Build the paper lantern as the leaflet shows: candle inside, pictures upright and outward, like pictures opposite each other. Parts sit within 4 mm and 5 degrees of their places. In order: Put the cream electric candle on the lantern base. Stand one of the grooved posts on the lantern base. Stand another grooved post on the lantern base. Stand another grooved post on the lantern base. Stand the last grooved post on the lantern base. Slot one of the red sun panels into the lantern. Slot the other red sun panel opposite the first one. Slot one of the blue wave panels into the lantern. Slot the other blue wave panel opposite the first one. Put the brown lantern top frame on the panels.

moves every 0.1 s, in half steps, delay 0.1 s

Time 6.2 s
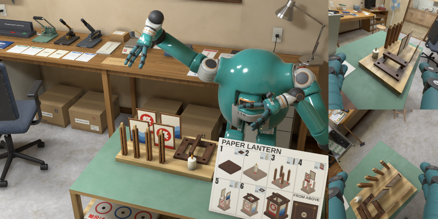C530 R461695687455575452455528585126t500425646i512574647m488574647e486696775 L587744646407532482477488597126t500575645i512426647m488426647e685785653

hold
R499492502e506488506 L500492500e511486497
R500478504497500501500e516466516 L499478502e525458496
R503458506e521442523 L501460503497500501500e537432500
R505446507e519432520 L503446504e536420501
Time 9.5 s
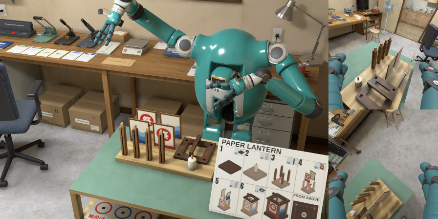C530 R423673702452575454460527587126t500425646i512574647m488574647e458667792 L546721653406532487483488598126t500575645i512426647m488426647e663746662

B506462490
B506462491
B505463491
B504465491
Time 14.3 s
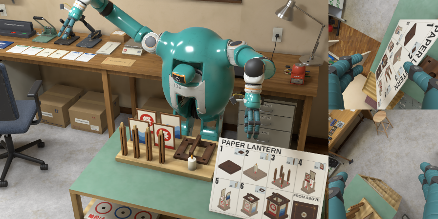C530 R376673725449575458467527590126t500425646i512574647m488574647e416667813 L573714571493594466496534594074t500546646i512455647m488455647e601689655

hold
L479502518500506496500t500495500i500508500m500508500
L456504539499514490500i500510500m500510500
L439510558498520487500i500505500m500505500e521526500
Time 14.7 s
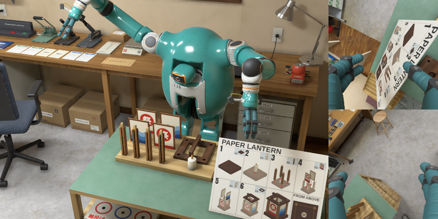C530 R376673725449575458467527590126t500425646i512574647m488574647e416667813 L570714573495594466499534594068t500544646i512458647m488458647e602690655

L433518568500524488500t500495500i500504500m500504500
L428528572499526493500t500495500
L430538573499528497500t500499500i500501500m500501500
L434546571500530500500t500494499i500506499m500506499
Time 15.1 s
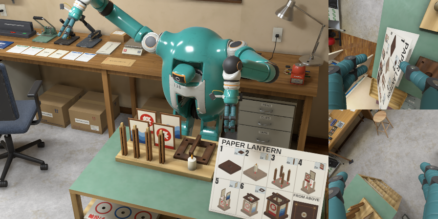C530 R376673725449575458467528590126t500425646i512574647m488574647e416667813 L556719588495593464519536591057t500538646i512464647m488464647e606695655

L437552568500530500500t500499500i500501500m500501500
L441560566500528500500t500493499i500505499m500505499
L444566565501528498500t500501500i500499500m500499500
L447570564503528495500t500501500
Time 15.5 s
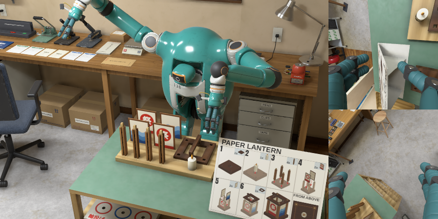C530 R376673725449575458467528590126t500425646i512574647m488574647e416667813 L542731603488593465538537585050t500534645i512467646m488467646e610702656

L449572559502528492500
L456570551502524483500
L462566545504518472500
L465564538504516468500i500499500m500499500
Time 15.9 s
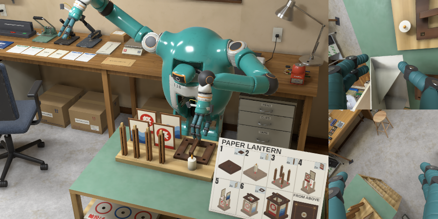C530 R376672725449575458467528590126t500425646i512574647m488574647e416667813 L532746615492595469557530576053t500536645i512466646m488466646e607709655

L471562532505516466500
L477562526504514468500e440502492
L480564523505514471500e446492495
L486564517505514475500e454494497
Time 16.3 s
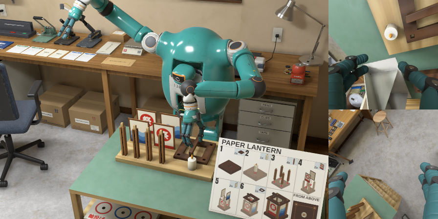C530 R376673725449575458467527590126t500425646i512574647m488574647e416667813 L526761622512595472571512570054t500536645i512465646m488465646e593712653

L489560512506514481500
L494556506504510489500
L499542502
L500522500500502500500
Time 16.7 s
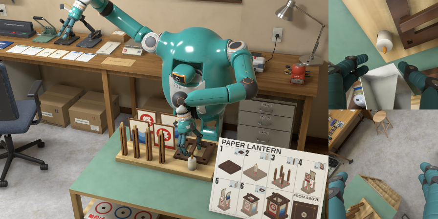C530 R376673725449575458467527590126t500425646i512574647m488574647e416667813 L524773624522594473577500563054t500536645i512465646m488465646e585713653

L500508500
hold
hold
L495516509
L491532516
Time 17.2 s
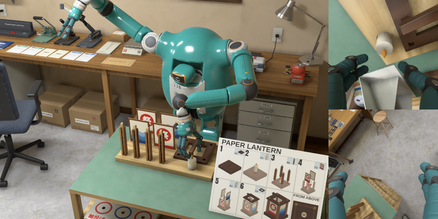C530 R376673725449575458467528590126t500425646i512574647m488574647e416667813 L524775624521594473578500563054t500536645i512465646m488465646e585715653

L493544512
L497548505t500497500i500503500m500503500
L500542500t500496500
L500530500t500497500
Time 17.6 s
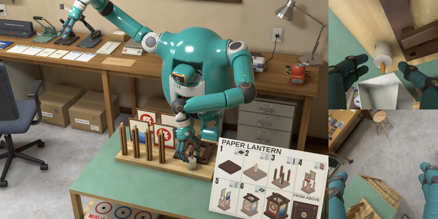C530 R376673725449575458467528590126t500425646i512574647m488574647e416667813 L523784626521594473578500563053t500535645i512466646m488466646e584719654

L500518500t500496500i500503500m500503500
Lt500490498i500508499m500508499
Lt500501500i500501500m500501500
Lt500498500i500503500m500503500
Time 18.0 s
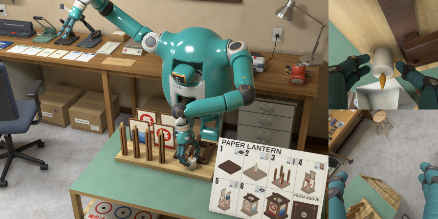C530 R376673725449575458467528590126t500425646i512574647m488574647e416667813 L523788626521594473578500563043t500529645i512470646m488470646e583721654

Lt500497501i500504501m500504501
Lt500496501i500504501m500504501
Lt500496500i500504500m500504500
Lt500499500i500501500m500501500
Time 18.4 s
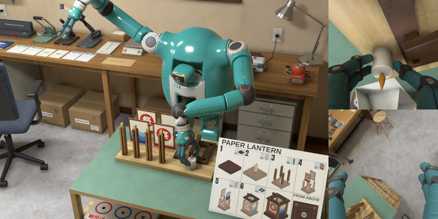C530 R376673725449575458467528590126t500425646i512574647m488574647e416667813 L523788626521594473578500563034t500526646i512475647m488474647e583721654

Lt500494498i500504498m500505498
Lt500490497i500507498m500508498
Lt500492497i500505498m500506498
L500498500t500491497i500505499m500507498
L500492500i500506499m500508498
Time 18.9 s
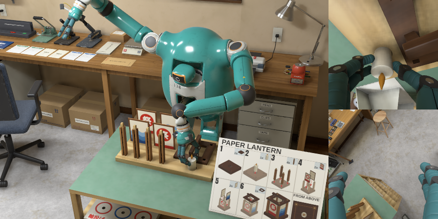C530 R376673725449575458467528590126t500425646i512574647m488574647e416667813 L523788626521594473578500563031t500524645i512477646m488475646e583721654

L500486500t500490498i500507499m500509498
L500478500t500490497i500508498
L500474500m500510498
L499470502t500489497i500508498
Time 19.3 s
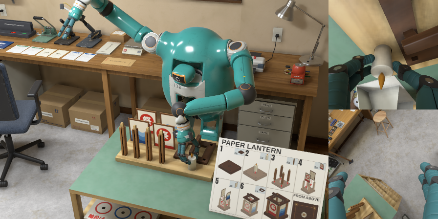C530 R376673725449575458467528590126t500425646i512574647m488574647e416667813 L523785626521594473578500563030t500524645i512477646m488475646e584720654

L499470502t500488496m500511497
L500470500501498498500t500486495i500510497m500512496
L501474498m500513496
L498482499500500500500
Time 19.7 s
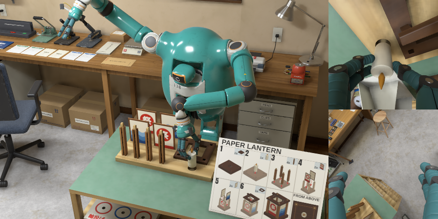C530 R376673725449575458467528590126t500425646i512574647m488574647e416667813 L523779626522594473577500563030t500523645i512477646m488476646e584716653

L500494500
hold
hold
L527496492500496500500t500484494i500512496m500514496
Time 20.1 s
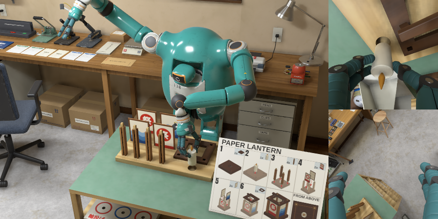C530 R376673725449575458467527590126t500425646i512574647m488574647e416667813 L523777626522594473577500563030t500523645i512478646m488476646e584715653

L557492483500490500500t500482494i500513496m500515496
L581492478502486501500m500516495
L596494475502484501500t500482493
L602494476502482501500
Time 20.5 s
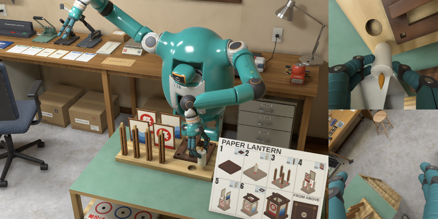C530 R376673725449575458467528590126t500425646i512574647m488574647e416667813 L537775623523594476572500569029t500523645i512478646m488476646e593714653

L606496478500482500500
L607496484500482500500
L607496488502482501500
L610498492502482501500
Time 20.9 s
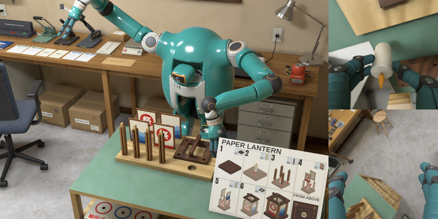C530 R376673725449575458467528590126t500425646i512574647m488574647e416667813 L560774619526594479562500578029t500523645i512478646m488476646e612711656

L608498495500482500500
L606498501500482500500
L606498506500484500500
L609498510502482501500
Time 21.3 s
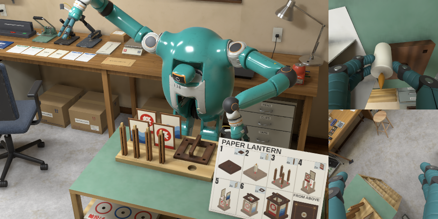C530 R376673725449575458467528590126t500425646i512574647m488574647e416667813 L584774618528595483551500586029t500523645i512478646m488476646e629706664

L605500512502482501500
L596502512500484500500
L578506511500488500500
L551514507500492500500
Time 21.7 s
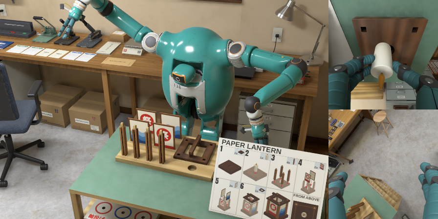C530 R376673725449575458467528590126t500425646i512574647m488574647e416667813 L606774621529595487540501592029t500523645i512478646m488476646e643701674

L523524504
L509518500
hold
hold
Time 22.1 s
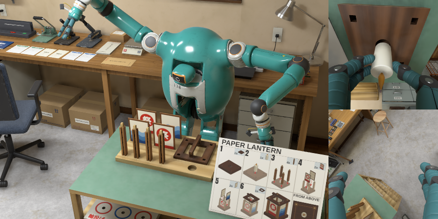C530 R376673725449575458467527590126t500425646i512574647m488574647e416667813 L611778622529595488538500592029t500523645i512478646m488476646e646700677

hold
L498504499t500484494m500515495
L498508499
L498510499t500485495i500511497m500514496
L497510501t500486495
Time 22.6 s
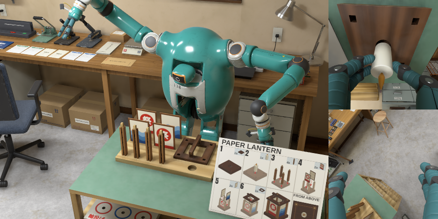C530 R376673725449575458467528590126t500425646i512574647m488574647e416667813 L611779622529595487538500592029t500523645i512478646m488476646e646700677

L499512502m500513496
L500512500
L500514500
L500516500
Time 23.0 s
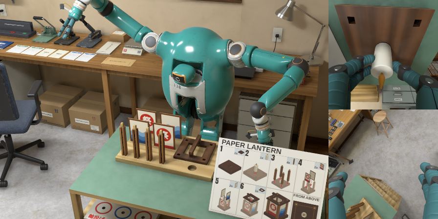C530 R376673725449575458467528590126t500425646i512574647m488574647e416667813 L610782621529595487538500592029t500523645i512478646m488476646e645702677

L500516500
L500516500t500486496i500510497
L500516500
L500514500
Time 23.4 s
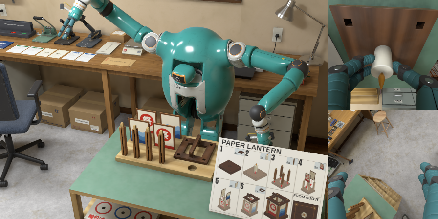C530 R376673725449575458467528590126t500425646i512574647m488574647e416667813 L611785622530595487538500592030t500523645i512478646m488476646e645703676

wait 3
L500500500t500493498i500505499m500506499
Lt500500499i500501500m500501500
Lt500501500i500498500m500499500
Lt500502500i500497500m500497500
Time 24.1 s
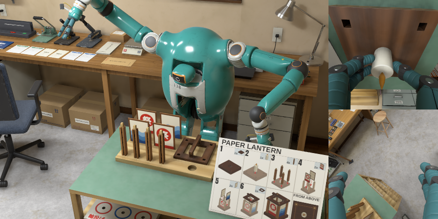C530 R376673725449575458467528590126t500425646i512574647m488574647e416667813 L611787621529595487538500592032t500525645i512477646m488475647e645704676

Lt500503500i500496500m500496500
Lt500508500i500492500m500492500
Lt500510500i500491500m500492500
hold
Li500496500
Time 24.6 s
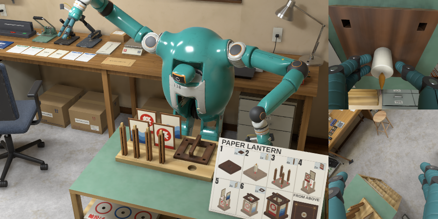C530 R376673725449575458467528590126t500425646i512574647m488574647e416667813 L611787622529595487538500592046t500532645i512470646m488468647e645704676

Li500498500
L500488500
L500468500
L500446500
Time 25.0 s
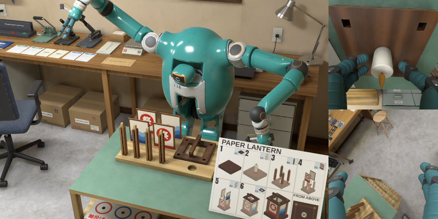C530 R376673725449575458467527590126t500425646i512574647m488574647e416667813 L611786622529595487538500592054t500536645i512466646m488465647e645704676

L500434500
L483438502t500492500i500505500m500505500
L453460502499498502500t500490500
L424476502495500504500t500495500m500505500
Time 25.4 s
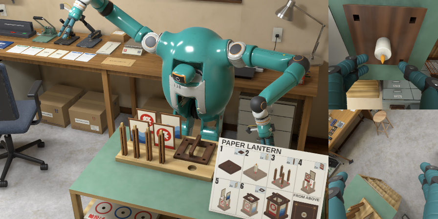C530 R376672725449575458467528590126t500425646i512574647m488574647e416667813 L609773622529595487538501592052t500535645i512466646m488466647e646699678

L408478502492502510500t500496500i500505500m500505500
L401476505489502517500i500505500m500505500
L402476508486502522500t500499500i500501500m500501500
L404474509486504526500t500494499i500503500m500504499
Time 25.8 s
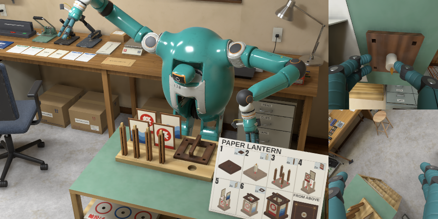C530 R376673725449575458467527590126t500425646i512574647m488574647e416667813 L590768622522596482538509592038t500527645i512473646m488472647e640701672

L405470507485504531500t500499500i500502500m500502500
L404470509487504527500t500496499i500503499m500504499
L404470509494504519500t500502500i500501500m500501500
L401468510499502515500
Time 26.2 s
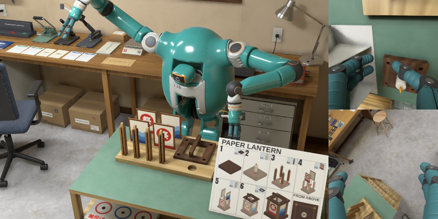C530 R376672725449575458467527590126t500425646i512574647m488574647e416667813 L569761624502596471537526589032t500524645i512475646m488475646e636702669

L401466510501500510500
L402466512501500507500m500499500
L403466515502502505500e423496465
L402466517504502502500
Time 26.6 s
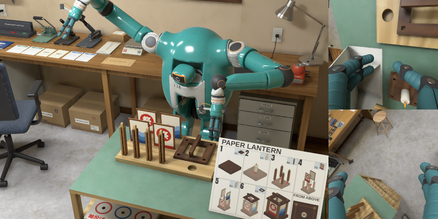C530 R376673725449575458467527590126t500425646i512574647m488574647e416667813 L547754626494595471536529589034t500526645i512475646m488476646e623704661

L400468516506500494500
L403474515507496483500
L403474515508496473500
L406478517510496469500e348452499
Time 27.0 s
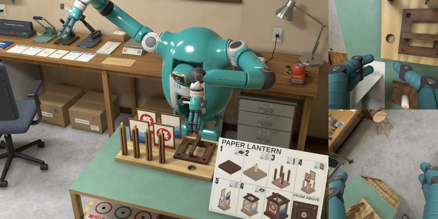C530 R376673725449575458467527590126t500425646i512574647m488574647e416667813 L526748629499597475536524590034t500526645i512475646m488475646e600702654

L410482519509496466500e349434517
L414482519506496469500e351434535
L412486520505496471500e352446553
L415490517501498478500e362462564
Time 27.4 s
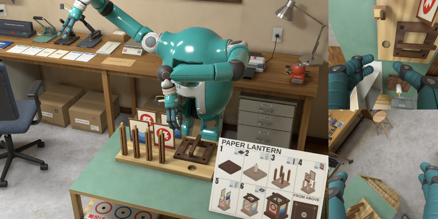C530 R376673725449575458467527590126t500425646i512574647m488574647e416667813 L506743634523596482538508592034t500526645i512475646m488475646e566690657

L422496517499498486500e384490562
L443506512499498493500e419512547
L468522508
L487520502
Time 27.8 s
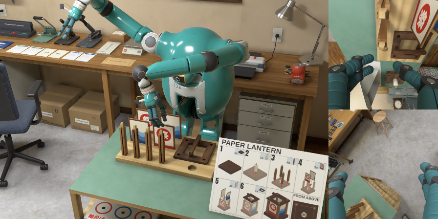C530 R376673725449575458467527590126t500425646i512574647m488574647e416667812 L490743638536592484536502593034t500526645i512475646m488475646e541687669

L498512499
hold
L500500500
hold
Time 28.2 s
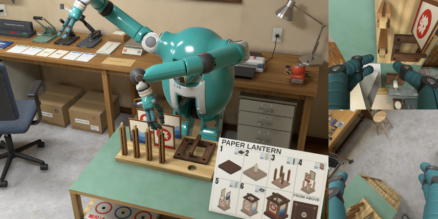C530 R376673725449575458467527590126t500425646i512574647m488574647e416667812 L489745638536592484536502593034t500526645i512475646m488475646e539689670

L499510497
L500530496
L500546496
L499548497
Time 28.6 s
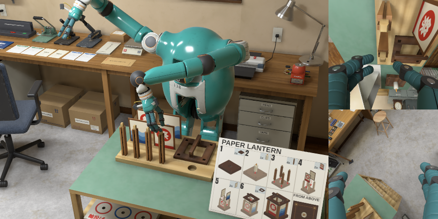C530 R376673725449575458467528590126t500425646i512574647m488574647e416667812 L489750637536592484536502593034t500526645i512475646m488475646e539691670

L500542500t500496500i500504500m500504500
L500536500
L500524500m500504500
Lt500498500
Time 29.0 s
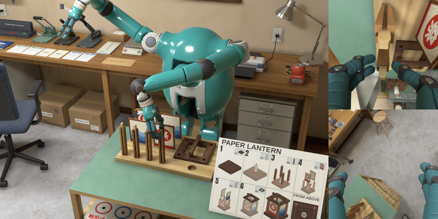C530 R376673725449575458467528590126t500425646i512574647m488574647e416668812 L489759637536592484536502593028t500523645i512478646m488478646e539696669

hold
Lt500498500i500502500m500501500
L500500500m500502500
Lt500496500i500504500m500504500
Li500504500
Lt500496500i500504500m500504500
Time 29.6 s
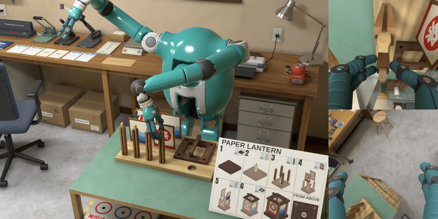C530 R376673725449575458467528590126t500425646i512574647m488574647e416667812 L489759637535592484536502593020t500519645i512482646m488482646e539696669

Lt500499500i500501500m500501500
Lt500495498i500503499m500503499
hold
Lt500493498i500505499m500505499
L500494500t500494498i500505498
L500486500
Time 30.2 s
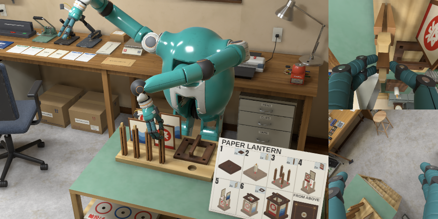C530 R376673725449575458467527590126t500425646i512574647m488574647e416667812 L489759637535592484536502593018t500518645i512483647m488482646e539696669

L500478500m500505498
L500474500
L500470500
L500468500
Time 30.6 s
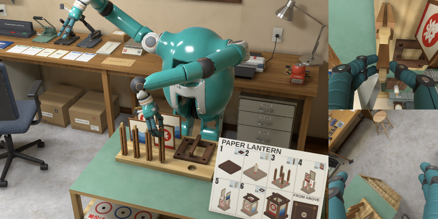C530 R376673725449575458467528590126t500425646i512574647m488574647e416667812 L489755637535592484537503593018t500518645i512483646m488483646e539694669

L500470500
L500474500
L500484500
hold
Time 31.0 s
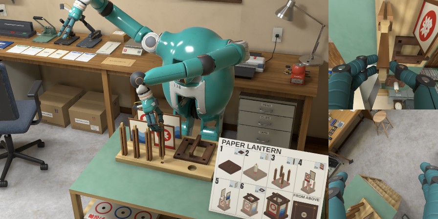C530 R376673725449575458467528590126t500425646i512574647m488574647e416667812 L489748637535592484536503593018t500518645i512483646m488483646e539691670

hold
hold
L511498497500490500500t500488495i500510497m500510497
L524494493500480500500t500479490i500517493m500517493
L534494489500474500500t500474486i500521491m500521491
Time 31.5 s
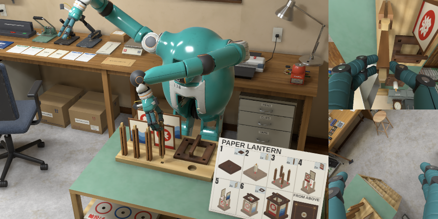C530 R376673725449575458467528590126t500425646i512574647m488574647e416667812 L489748637536592485534502594017t500517645i512483646m488483646e539690670

L536494488500470500500t500475487i500518492m500522490
L542494486501466498500t500476488i500519492
L543494487501464498500e527492485
L547494485500462500500t500477489e532484483
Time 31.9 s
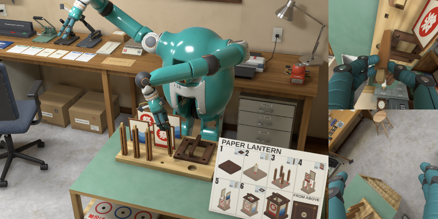C530 R376673725449575458467528590126t500425646i512574647m488574647e416668812 L497746634539592493512502599013t500514643i512485646m488483646e544690666

L547494485500464500500e536488484
L546494487500464500500e535490485
L548496488500464500500e535486487
L549492486500464500500e537484486
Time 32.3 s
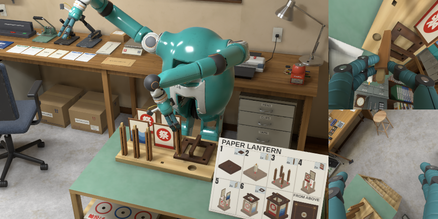C530 R376673725449575458467528590126t500425646i512574647m488574647e416668812 L508745632539592504484502599013t500515644i512485646m488483646e552687663

L549492486500462500500
L549494486501462498500
L550492484503464499500
L550494484500464500500
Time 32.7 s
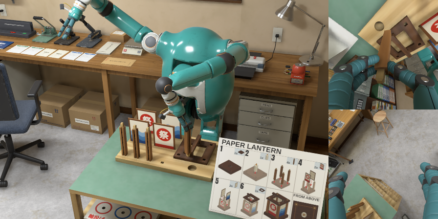C530 R376673725449575458467528590126t500425646i512574647m488574647e416668812 L518743629536592515457502590013t500515644i512485646m488483646e560685660

L551494487500464500500
L552492485500464500500
L552492485500464500500
L552492485500464500500
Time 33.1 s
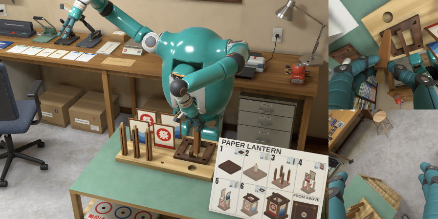C530 R376673725449575458467528590126t500425646i512574647m488574647e416668812 L529742626531592525434502575013t500514644i512485646m488483646e571684657

L553492483500464500500
L553492486500464500500
L553492486500464500500
L554492484500464500500
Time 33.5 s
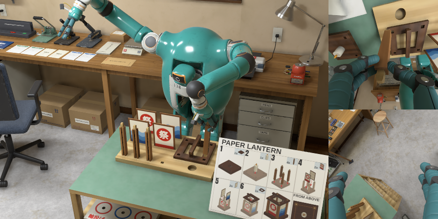C530 R376673725449575458467528590126t500425646i512574647m488574647e416668812 L541740623523592532416502554013t500514644i512485646m488483646e582684655

L555492482500462500500
L556492485500462500500
L556492485500464500500e545492504
L557492483500464500500t500478489i500520490m500523489e542492507
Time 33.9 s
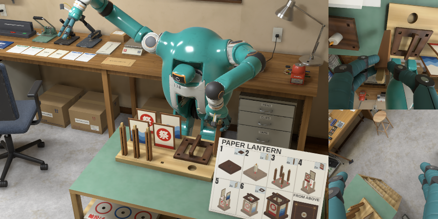C530 R376673725449575458467528590126t500425646i512574647m488574647e416668812 L553739619513592537404502528013t500514644i512485646m488483646e593683656

L557492483500464500500
L559494484502464501500
L559496484500464500500
L559494484500464500500
